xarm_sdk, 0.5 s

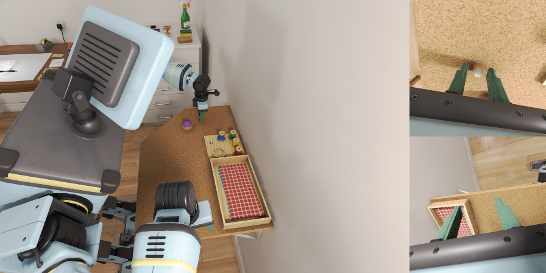R 402 -229 172, 24 0 -97, -97 0 -24, 60. L 504 428 27, 0 2 -100, 0 -100 -2, 34. Base. Camera 367 -470 812, 12 68 -72, 99 -15 2
right.set_servo_cartesian([402.3, -228.7, 172.5, -165.8, 0.0, -90.2])
right.set_gripper_position(460)
left.set_servo_cartesian([504.1, 427.8, 27.1, -179.0, 0.0, 0.0])
left.set_gripper_position(263)
base.move(0.0, 0.0, 0.0)

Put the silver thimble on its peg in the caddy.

right.set_servo_cartesian([402.4, -228.6, 172.4, -165.8, 0.0, -90.2])
left.set_servo_cartesian([504.3, 427.8, 18.6, -178.9, -0.1, 0.0])
left.set_gripper_position(70)
base.move(0.1, 0.0, 0.0)
